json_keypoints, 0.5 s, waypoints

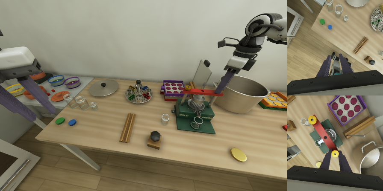R 532 -379 208, 0 0 -100, 66 -75 0, 28. L 333 302 277, 0 0 -100, 57 -82 0, 36. Base. Head 0 41. Camera 154 0 501, 75 0 -66, 0 -100 0
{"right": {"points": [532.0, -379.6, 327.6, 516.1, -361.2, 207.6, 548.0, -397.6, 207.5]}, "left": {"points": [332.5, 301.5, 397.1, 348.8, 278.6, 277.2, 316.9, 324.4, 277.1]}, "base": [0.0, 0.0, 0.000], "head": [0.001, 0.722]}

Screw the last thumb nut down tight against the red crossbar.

{"right": {"points": [532.2, -379.4, 328.5, 514.0, -353.4, 208.5, 550.4, -405.2, 208.5]}, "left": {"points": [332.9, 302.7, 397.3, 348.5, 279.8, 277.3, 316.2, 325.3, 277.4]}}
